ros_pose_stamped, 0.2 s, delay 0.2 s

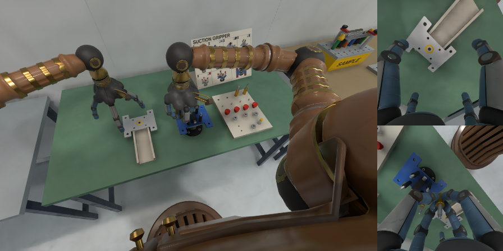R 511 -152 207, 0 0 -100, 5 100 0, 14, tips 0 -17 178, 18 0 178, 0 17 177, -16 0 178. L 679 114 162, 0 0 -100, -100 6 0, 195, tips 0 110 179, 110 0 179, 0 -110 179, -110 0 179. Camera 104 -24 768, 52 -20 -83, -35 -94 0
right_pose: {position: {x: 0.5115, y: -0.1519, z: 0.2072}, orientation: {x: 0.025, y: 1.000, z: -0.002, w: 0.002}}
right_gripper: {position: 0.0142}
right_thumb: {thumb_x: 0.0000, thumb_y: -0.0168, thumb_z: 0.1777}
right_index: {index_x: 0.0176, index_y: -0.0002, index_z: 0.1777}
right_middle: {middle_x: 0.0002, middle_y: 0.0170, middle_z: 0.1771}
right_ring: {ring_x: -0.0160, ring_y: 0.0003, ring_z: 0.1779}
left_pose: {position: {x: 0.6789, y: 0.1145, z: 0.1623}, orientation: {x: 0.687, y: -0.727, z: 0.000, w: 0.000}}
left_gripper: {position: 0.1954}
left_thumb: {thumb_x: 0.0000, thumb_y: 0.1103, thumb_z: 0.1792}
left_index: {index_x: 0.1095, index_y: 0.0001, index_z: 0.1791}
left_middle: {middle_x: 0.0001, middle_y: -0.1099, middle_z: 0.1790}
left_ring: {ring_x: -0.1096, ring_y: 0.0005, ring_z: 0.1789}

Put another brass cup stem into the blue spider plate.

right_pose: {position: {x: 0.5083, y: -0.1475, z: 0.1446}, orientation: {x: 0.027, y: 1.000, z: 0.001, w: 0.000}}
right_gripper: {position: 0.0003}
right_thumb: {thumb_x: 0.0000, thumb_y: -0.0043, thumb_z: 0.1705}
right_index: {index_x: -0.0009, index_y: -0.0003, index_z: 0.1667}
right_middle: {middle_x: 0.0002, middle_y: 0.0010, middle_z: 0.1673}
right_ring: {ring_x: 0.0039, ring_y: -0.0007, ring_z: 0.1658}
left_pose: {position: {x: 0.6786, y: 0.1136, z: 0.1625}, orientation: {x: 0.687, y: -0.727, z: 0.000, w: 0.000}}
left_thumb: {thumb_x: 0.0000, thumb_y: 0.1101, thumb_z: 0.1792}
left_index: {index_x: 0.1093, index_y: 0.0007, index_z: 0.1793}
left_middle: {middle_x: 0.0000, middle_y: -0.1098, middle_z: 0.1793}
left_ring: {ring_x: -0.1094, ring_y: 0.0005, ring_z: 0.1790}
